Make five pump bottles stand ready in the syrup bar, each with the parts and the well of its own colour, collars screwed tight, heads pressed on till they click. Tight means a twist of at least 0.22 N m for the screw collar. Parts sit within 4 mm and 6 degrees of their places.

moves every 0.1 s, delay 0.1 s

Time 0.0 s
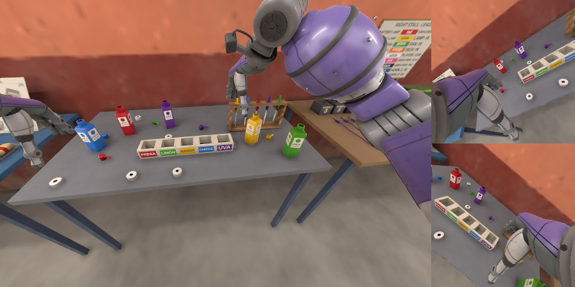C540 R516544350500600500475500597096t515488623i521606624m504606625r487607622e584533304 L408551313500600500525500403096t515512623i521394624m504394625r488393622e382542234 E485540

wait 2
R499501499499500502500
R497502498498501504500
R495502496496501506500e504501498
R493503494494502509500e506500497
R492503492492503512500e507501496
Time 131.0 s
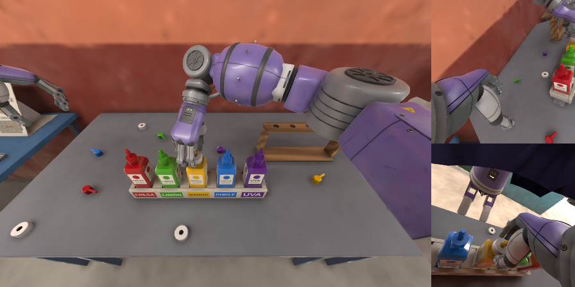C545 R486575315498600499474499404043t515518624i524576626m506576625r490540566e551528301 L392549329500600500449500414065t515493625i521414626m504413626r488414621e376526241 E500545

R500500500501475498500t500505500i500494500m500495500e475490498
R501500501501498498500t500504500i500496500m500496500
R501500501501520499500t500501500i500498500m500499500e516491501
R501501501501538500500t500509498i499494498m500496498r500501498
R501500501501548500500t502516496i498491497m500493497r500500497
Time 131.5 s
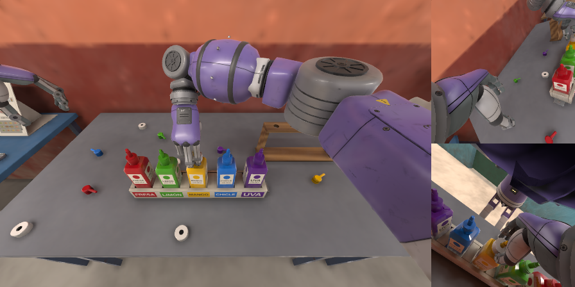C545 R486575315500600500492500400033t515522625i524571626m506570626r490540566e548524301 L392549329500600500449500414065t515493625i521414626m504413626r488414621e376526241 E500545

R500500501500553500500t502519495i498490497m500491497
R500500500500554500500t503520494i498488497m500490497r500500497
R500500500500554500500t503520495r500500497e550494490
R500500500500554501500t503519495e546485487
R500499501500553501500t503518495m500491497r500501497
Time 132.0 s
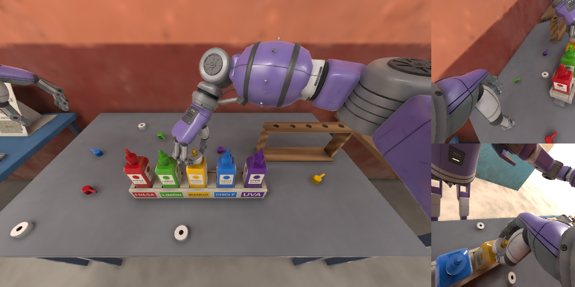C545 R486575315501600500415501447030t515524624i524570625m506569625r490540561e572522297 L392549329500600500449500414065t515493625i521414626m504413626r488414621e376526241 E500545

R500499500500550501500i499489498m500492498e527468486
R500499500500544501500t502517496i499490498m500493498r500501497
R500499500500538501500t502516496r500501498
R500500500500535501500t502514497i498491498m500494498r500501498
R500500499500534500500t502513497i498492498m500495498r500501499
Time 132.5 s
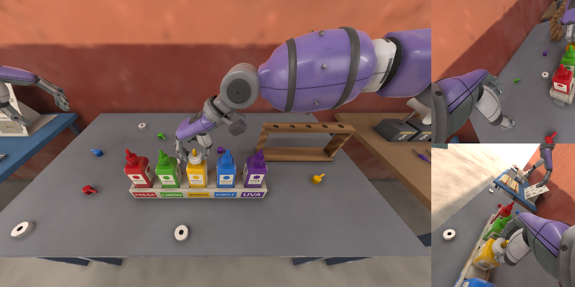C545 R486575315501600500401501517030t515524624i524569625m506569625r490542557e579509293 L392550329500600500449500414065t515493625i521414626m504413626r488414621e376526241 E500545

R500500499500533500500t502512497r500501499e493491499
R500500500500534500500i499493499e498512505
R500500501500540500500m500495499e491515509
R499500500500548500500t503515497i499492499m500494499
R499500500501552500500t502514497i499491498
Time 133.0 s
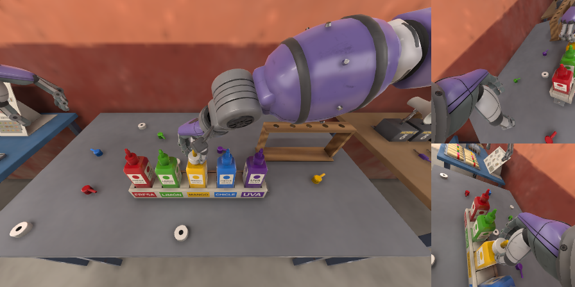C545 R487575315501600499437501578031t515524624i524570626m506569625r490543556e573504294 L392549329500600500449500414065t515493625i521414626m504413626r488414621e376526241 E500545

R499500500501553500500t502513497i499492498m500495498e453492509
R499500501500554500500t502512497i499493498m500496498
R499500501500554499500t502511498i499494499m500497499
R500500500500554499500i499495499e451503504
R500500499500554499500t503513498i499494499
